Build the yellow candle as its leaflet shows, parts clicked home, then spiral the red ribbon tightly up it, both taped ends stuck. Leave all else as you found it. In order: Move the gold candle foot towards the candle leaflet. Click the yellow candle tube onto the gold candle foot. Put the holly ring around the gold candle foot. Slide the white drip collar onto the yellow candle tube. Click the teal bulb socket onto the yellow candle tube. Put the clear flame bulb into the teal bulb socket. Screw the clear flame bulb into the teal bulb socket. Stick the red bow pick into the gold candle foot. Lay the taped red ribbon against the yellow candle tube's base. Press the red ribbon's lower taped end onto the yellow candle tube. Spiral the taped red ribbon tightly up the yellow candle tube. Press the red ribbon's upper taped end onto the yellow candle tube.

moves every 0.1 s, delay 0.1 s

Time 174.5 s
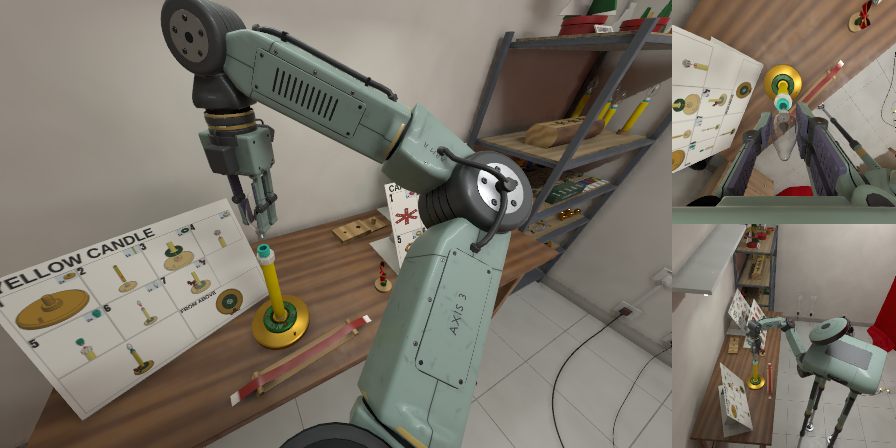C536 R463557333501600500595499468030e541536311

R499510499
R500506500
hold
hold
R500500500
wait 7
R500501501
R500503502501499500500
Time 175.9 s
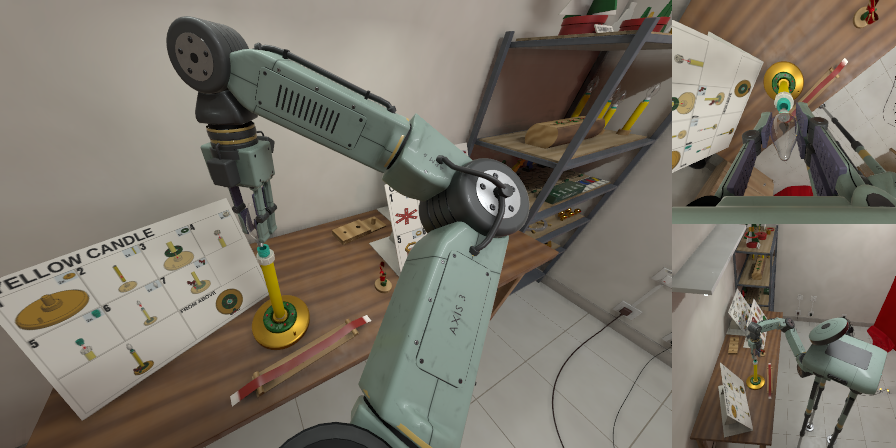C536 R463560332500600499595500469030e542538312

R500505502
R500506501
R501506500
R501505500
R500505500
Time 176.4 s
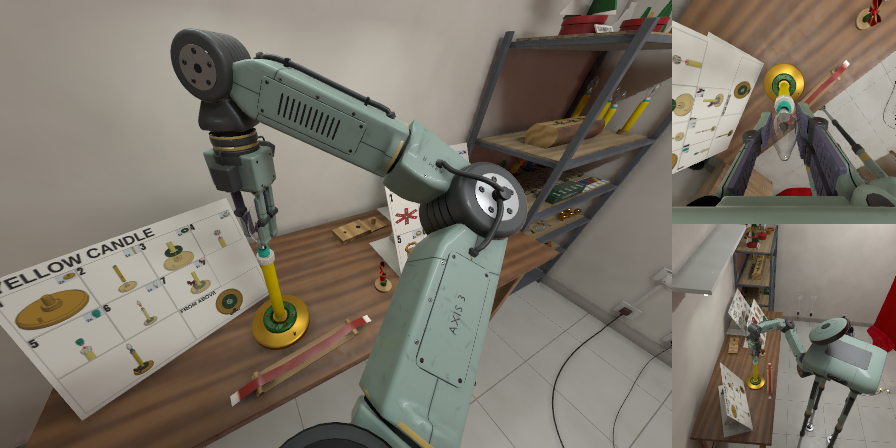C536 R463563333500600500595500470030e543539312

R500500500
hold
hold
hold
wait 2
R500500499500522500500
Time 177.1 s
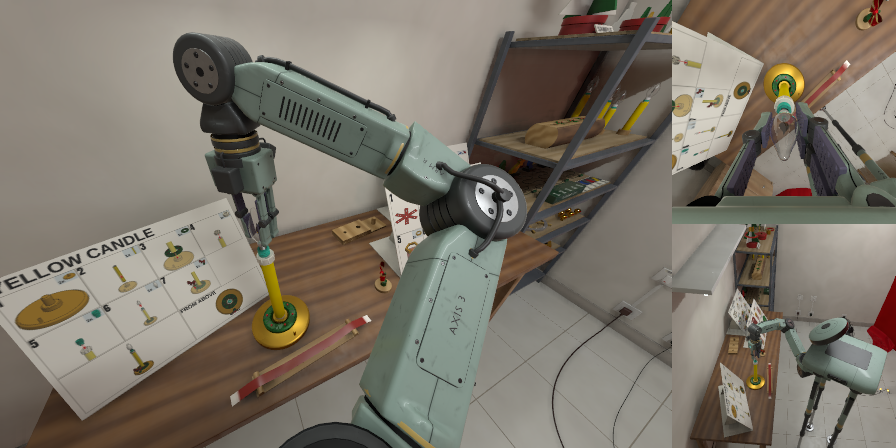C536 R463563333500600500595500470030e543540313

R499500498500543499500e504477482
R500500498501551499500e503482486
R500500499501551500500e501495495
R500500500500551501500e500499499
R499500500500551500500e500498499
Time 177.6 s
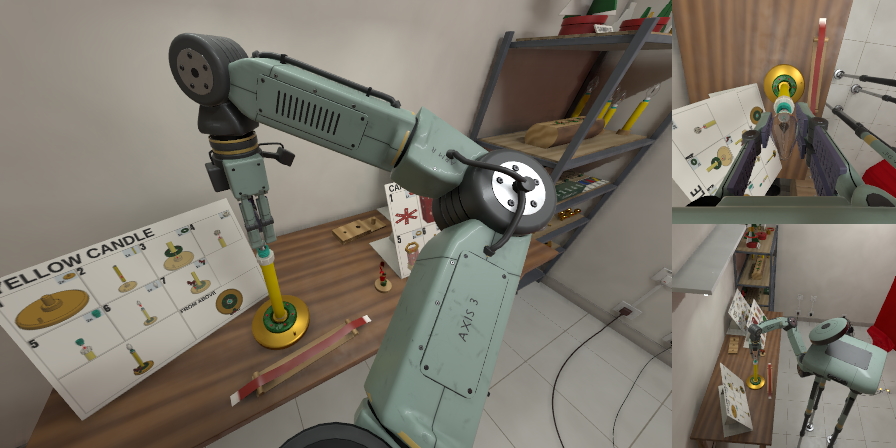C536 R463563333501600501536500407030e544533307

R499500499501552500500e499500501
R499500500501551500500e499501501
R499500500501552500500e499499500
R499500500501552500500e499498499
R500500500501552500500e499500501
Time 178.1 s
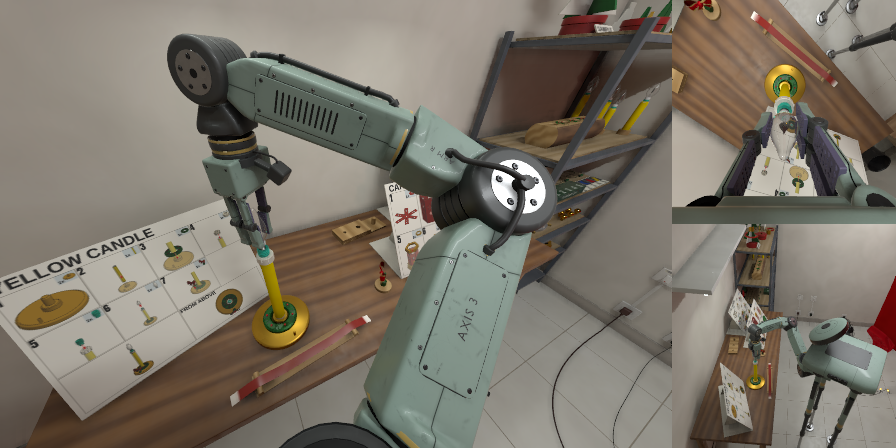C536 R463564333502600501443502418030e543533307

R500500500501551500500e499502502
R499500500501552499500e498499500
R500500500501552499500e498498499
R500500500501551500500e500501501
R500500501501551500500e500502502
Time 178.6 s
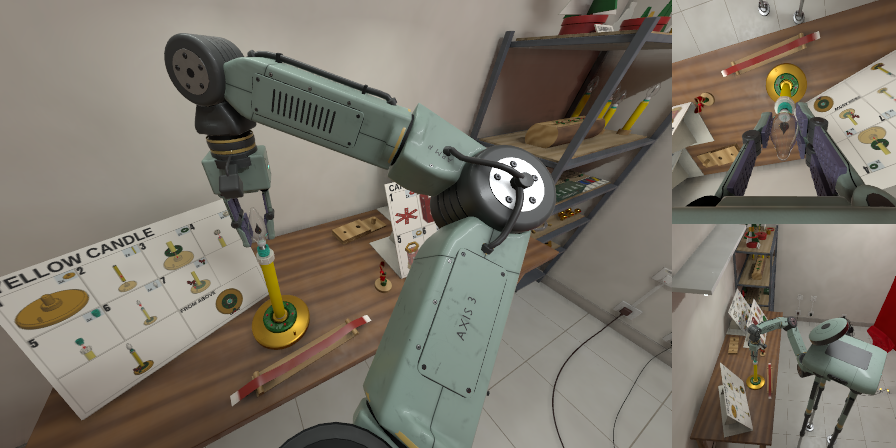C536 R463563332503600500400503500030e543533308

R500500500501552500500e500499500
R500500500501553500500e500498499
R500500500501552500500e500501501
R500500500500551500500e500503502
R500500500501552500500e501497496
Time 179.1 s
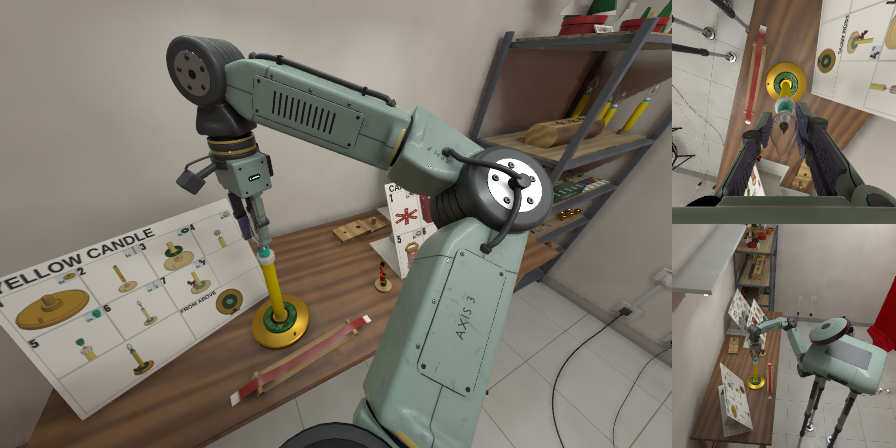C536 R463564332503600499444502583030e543533308

R501500500501548500500
R501500500501530500500
R500500500500511500500
hold
R501500500
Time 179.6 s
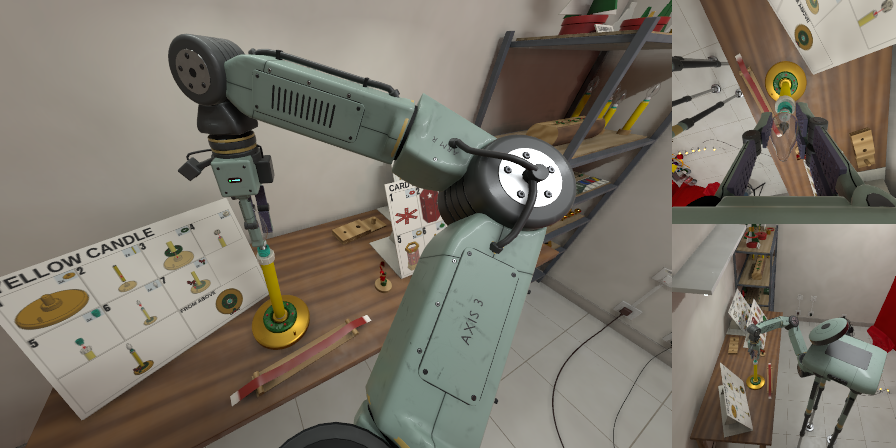C536 R463564332502600498487502599030e543529305

hold
hold
R501500500500499500515
hold
hold
hold
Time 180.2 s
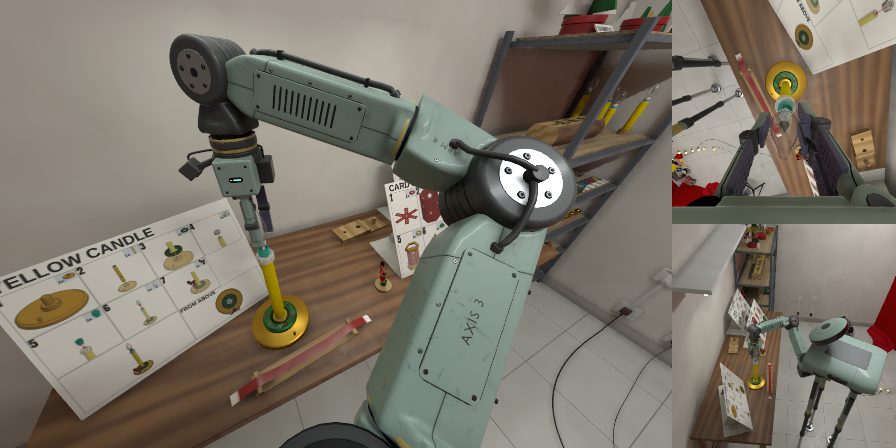C536 R463564333502600498486502599042e543529305

hold
hold
R500500500500488500500
R500500501499467501500
R500500501498452501500
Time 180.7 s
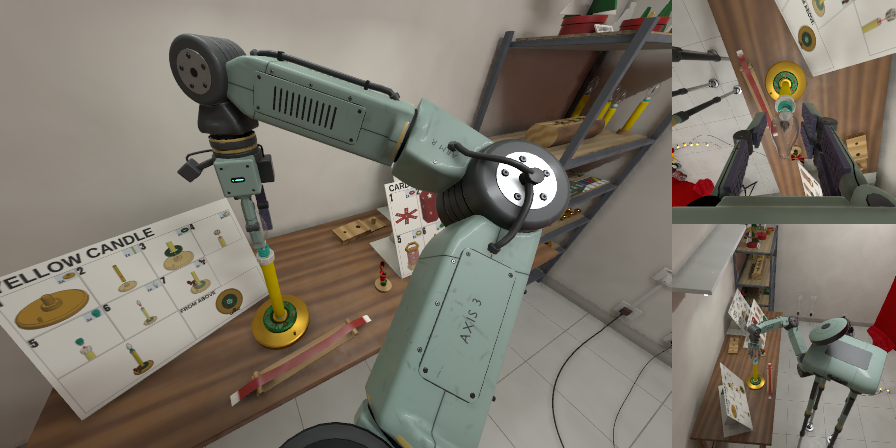C536 R463563333502600498464502593045e543533308

R500500501498447501500e494527523
R500500500498445501500e493523519
R500501500498446501500e494513511
R500501500498447500500e497503503
R500500499499446500500e498497500
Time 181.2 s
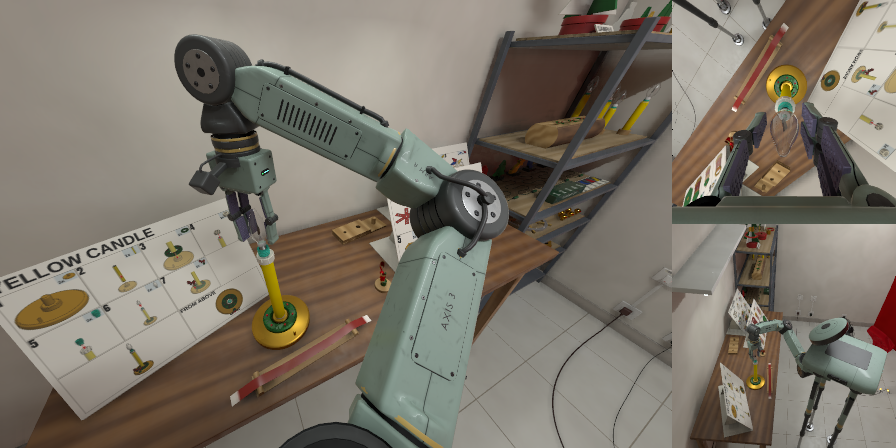C536 R463564333503600496402503519045e540543316

R500499499498447501500e499496499
R500500500498447501500e499497499
R500500501498447501500e499497499
R500500500498446501500e499497499
R500500500498445501500e500497498
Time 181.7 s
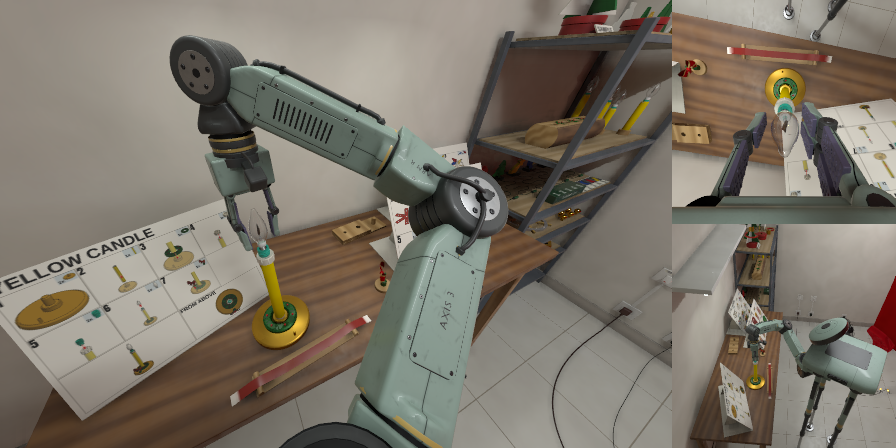C536 R463564333504600496432500427045e540541315

R500500500498446501500e500498499
R500500500498446501500e500498499
R500500500498446501500e500499499
R500500500498446501500e500499499
R500500500498446501500e500500500
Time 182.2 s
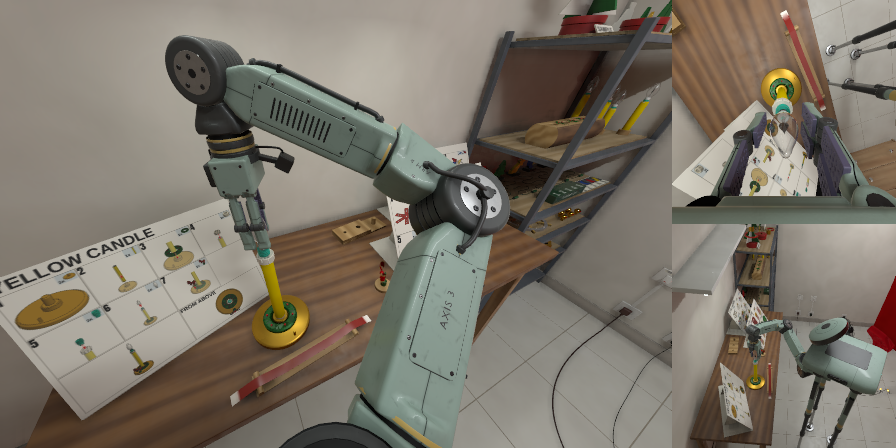C536 R463564333506600497526496404045e540540315

R500500500498446501500e501500500
R500500500498445501500e501501500
R500500500498447501500e501501500
R500500500498446501500e501502500
R500500500498447501500e501502501
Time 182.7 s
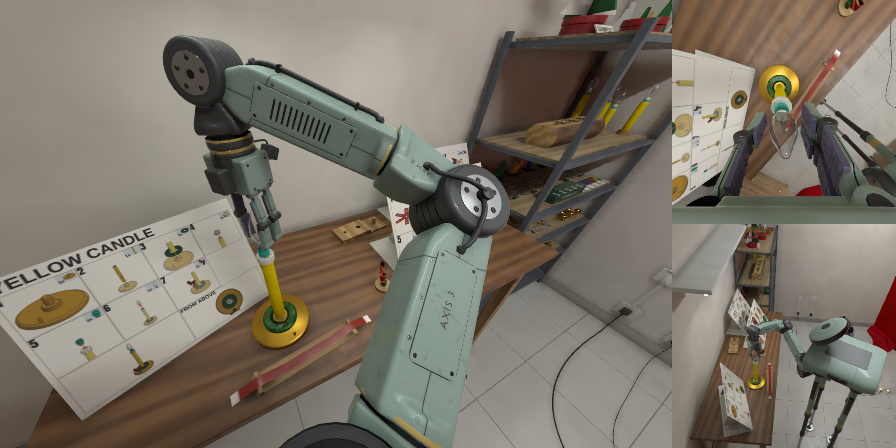C536 R463564333505600499596495471045e540541315

R500500500498446501500e502503501
R500500500498446501500e502503501
R500500500498446501500e502503500
R500500500498446501500e501502500
R500500500498446501500e501502501
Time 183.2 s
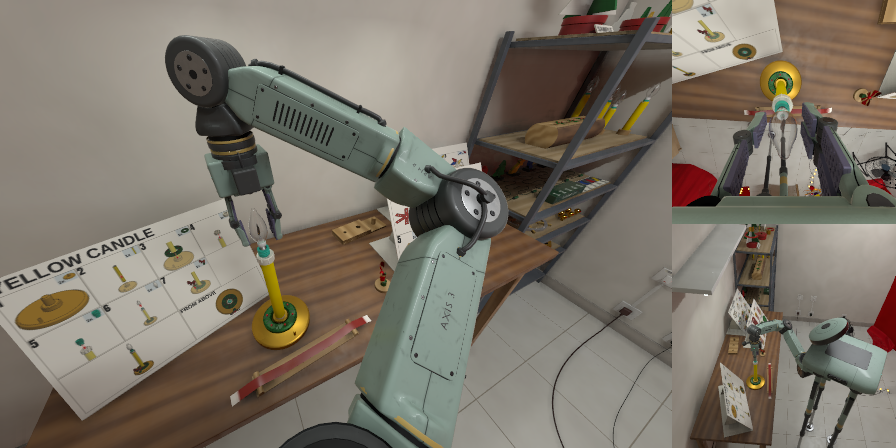C536 R463564333504600500575497566045e541542316

R500500501498458501500e501502501
R500500500499480501500
hold
hold
hold
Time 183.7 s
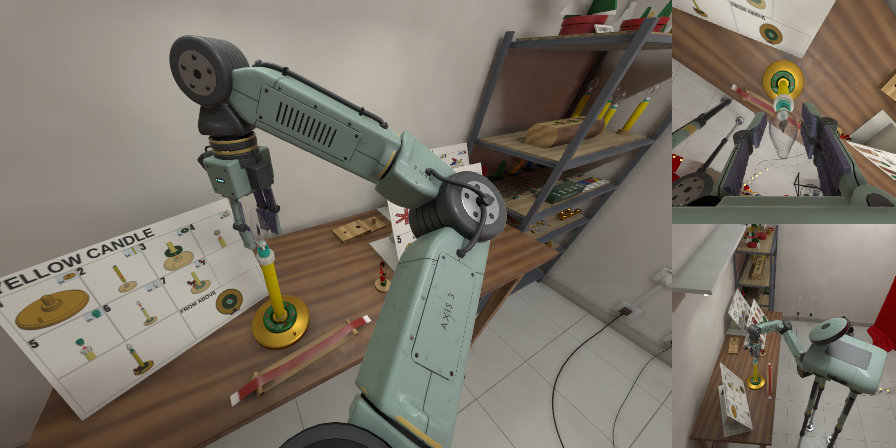C536 R463564333502600500545499589045e541543316

R500500500500500500484
hold
hold
hold
hold
R500500501
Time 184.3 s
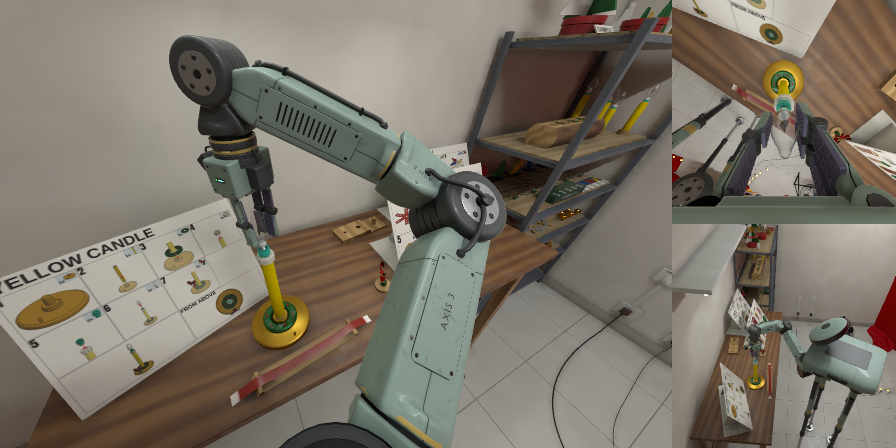C536 R463564333502600499545499590030e541544316

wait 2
R500500501501512500500e502492494
R499500501501534499500e505481486
R499500501502549499500e505473480
R499500501503554500500
R500501501503555500500e502485488
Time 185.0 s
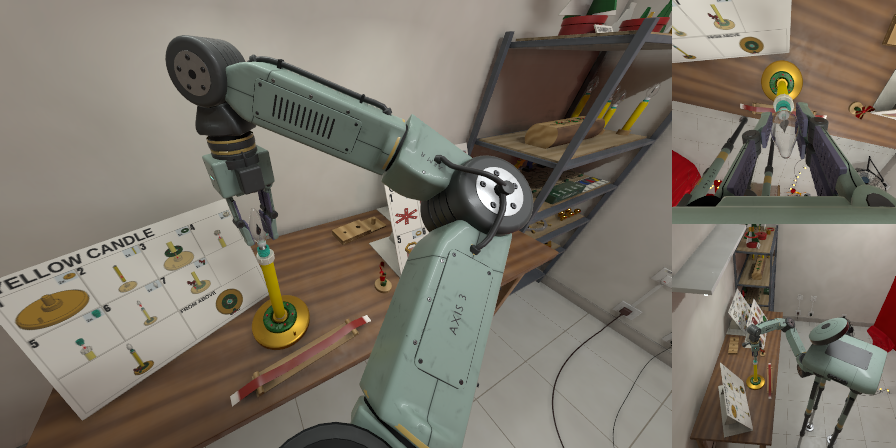C536 R463564333503600500589497546030e543534309

R500501501502554500500e500497498
R500500501502554500500e499501501
R500500501502554499500e499500500
R500500501502554499500e499497499
R501501501503555499500e499497499
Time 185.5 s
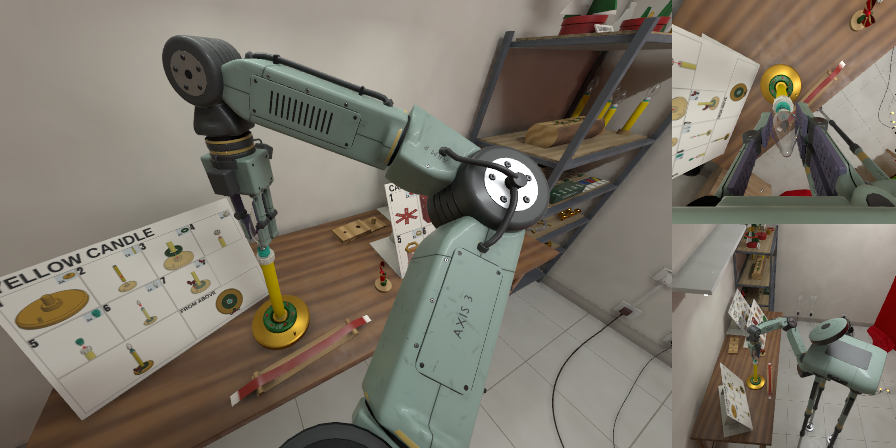C536 R463564333504600500587496450030e542533308

R501501500503554499500e499499500
R500500500502554500500e499500500
R500500501502553500500e499502502
R501500500502554499500e499501502
R500501500502554499500e499501501
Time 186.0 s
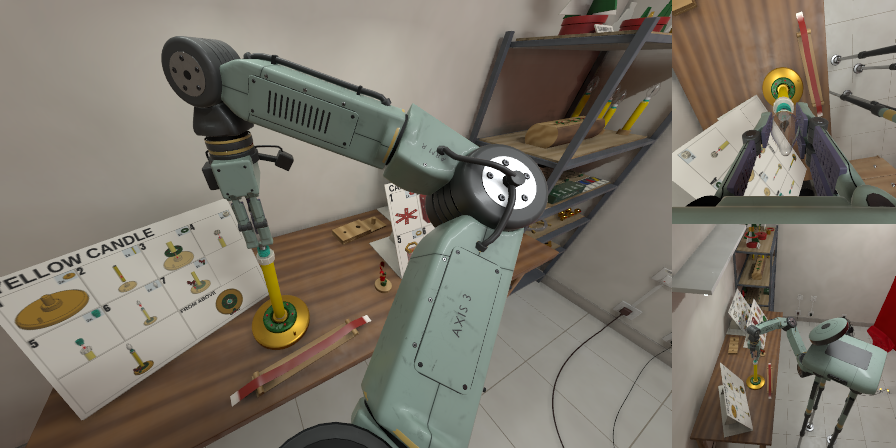C536 R463564333505600499503499400030e542533309

R500501500502553499500e500501501
R500501500503553500500e501501500
R500501500503554500500e501498498
R501500500502554499500e501499498
R500500500502553499500e500501501
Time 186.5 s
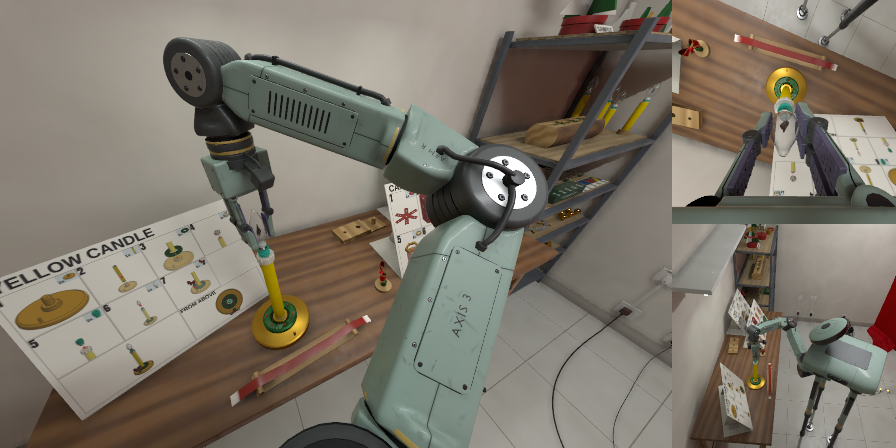C536 R463564333505600498417503444030e542532308

R500500500502553500500e501501500
R500500500502553500500e502503501
R500500500502555500500e501502501
R500501500502554499500e501501500
R500501500502554499500e501501500
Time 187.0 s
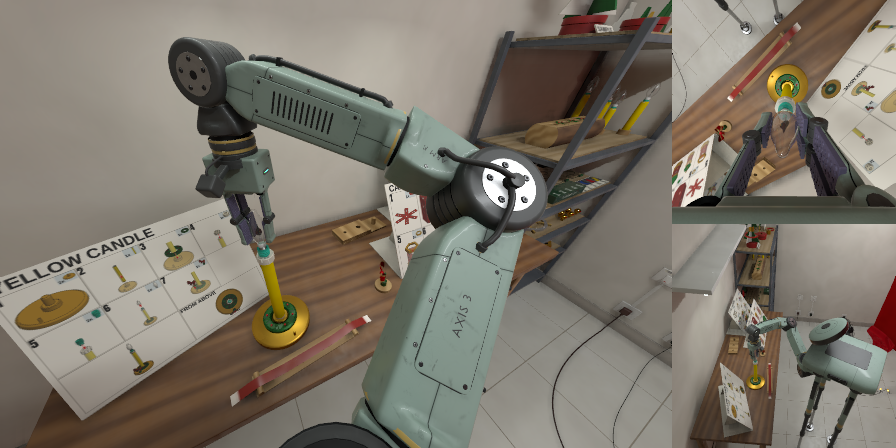C536 R463564333504600497408504539030e542533309

R500501500502554499500e501500499
R500501500503553500500e502496496
R500501500503554500500e503492492
R500500501502541500500e501496496
R500500501501521500500
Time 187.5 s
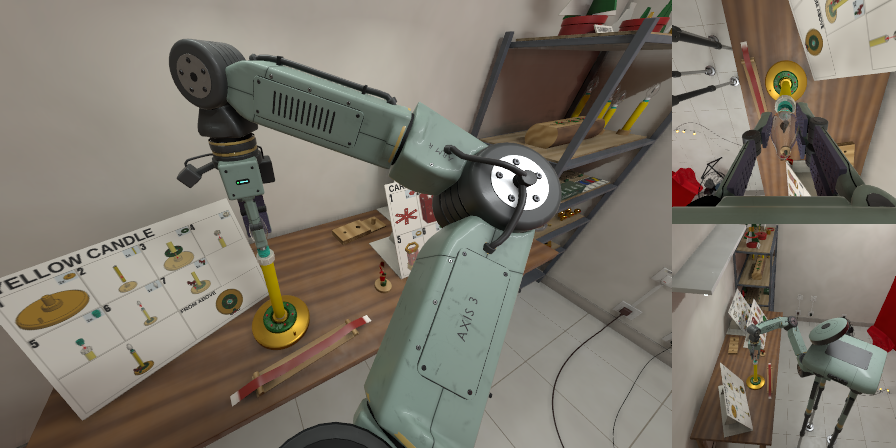C536 R463564333503600499478502598030e543531307

hold
hold
R500500500500500500514
hold
hold
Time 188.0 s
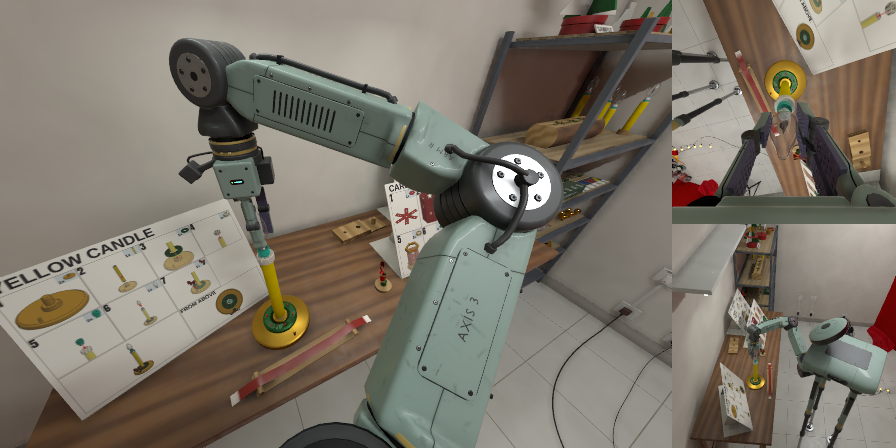C536 R463564333503600499483502599038e543531306

hold
R499500500500496500500
R499500500499477500500
R500500500498457501500
R501501500497448501500
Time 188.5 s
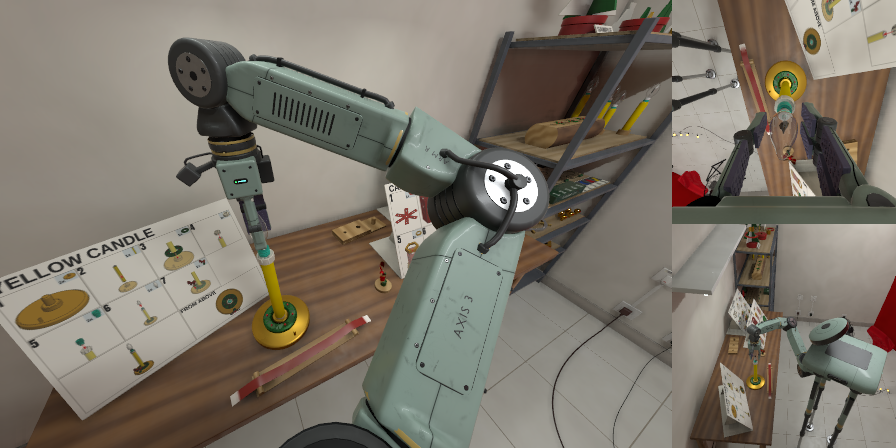C536 R463564333502600498451503587044e542537311

R500501500497447500500e492523519
R499500500498445500500e494510509
R500500500498446501500e498500501
R501500500498446501500e499497499
R500500500498445501500e499497499
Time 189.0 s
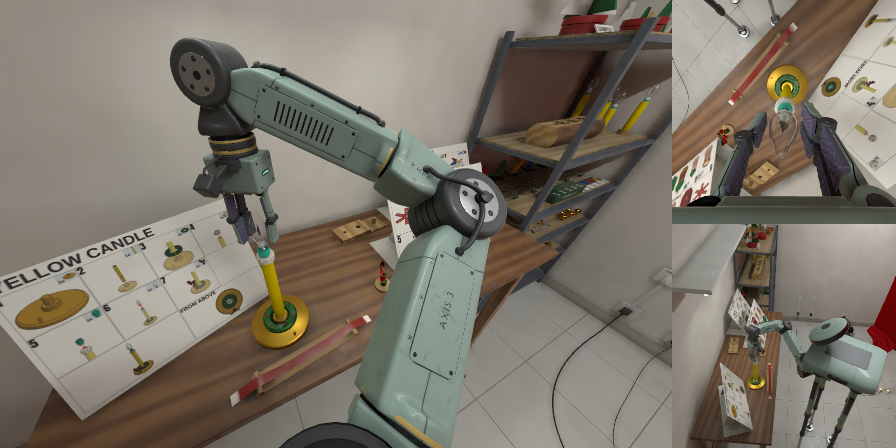C536 R463564333504600497400504506044e540542316

R500500500498445500500e498496499
R500500500497447500500e498496499
R500500500497447501500e499497499
R500500500498446501500e500498499
R500500500498447501500e500498499
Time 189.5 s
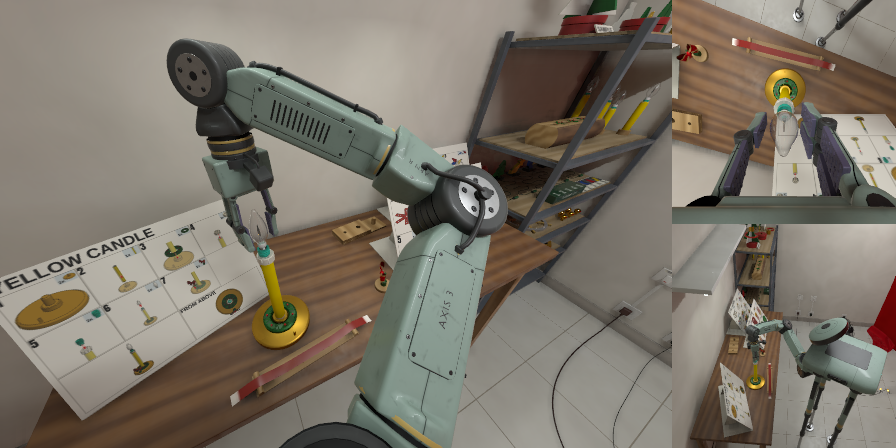C536 R463564333506600497443501418044e540541315

R500500500498446501500e499499500
R500500500498446501500e500500500
R500500500498445500500e500500500
R500500500498447500500e500500500
R500500500497445501500e501501500
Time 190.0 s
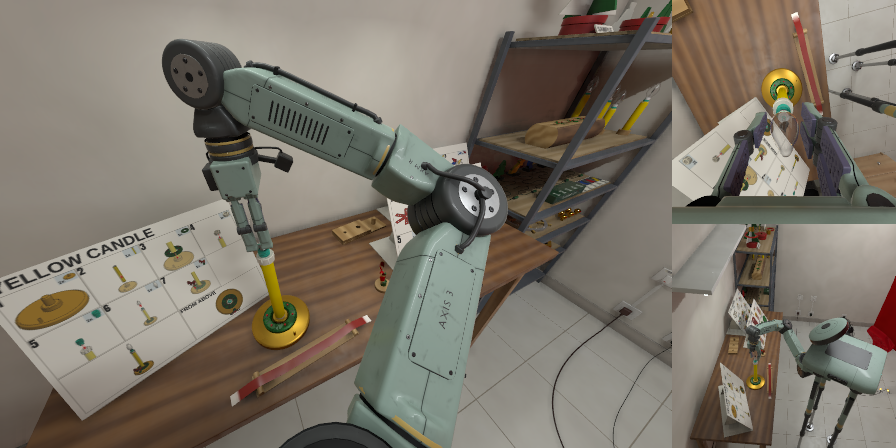C536 R463564333507600499539497408044e539541315

R500500500497446501500e501501500
R500500501498446501500e501501500
R500500500498447501500e501501500
R500500500498446501500e501502500
R500500500498447501500e501503501
